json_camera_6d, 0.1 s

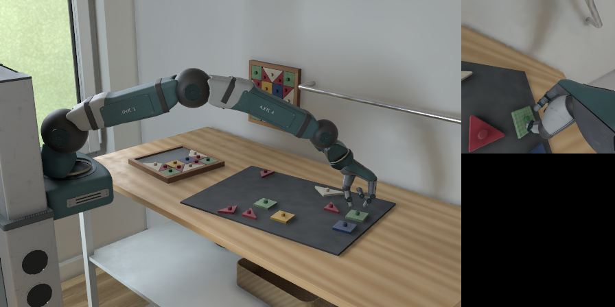R 352 137 1563, 0 94 34, 100 -1 5, 13, tips 15 27 124, 15 66 126, 7 43 74. Base. Camera 710, 0 -94 -34
{"arm": {"position": [0.352, 0.137, 1.563], "rotation": [-0.052, -0.340, 0.939, 0.999, -0.015, 0.050], "gripper": 0.013, "thumb": [0.015, 0.027, 0.124], "index": [0.015, 0.066, 0.126], "middle": [0.007, 0.043, 0.074]}, "base": [0.000, 0.000, 0.000]}

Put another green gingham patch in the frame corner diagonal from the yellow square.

{"arm": {"position": [0.351, 0.151, 1.568], "rotation": [-0.053, -0.341, 0.938, 0.999, -0.016, 0.050], "gripper": 0.007, "thumb": [0.015, 0.031, 0.125], "index": [0.015, 0.060, 0.126], "middle": [0.007, 0.043, 0.075]}, "base": [0.000, 0.000, 0.000]}
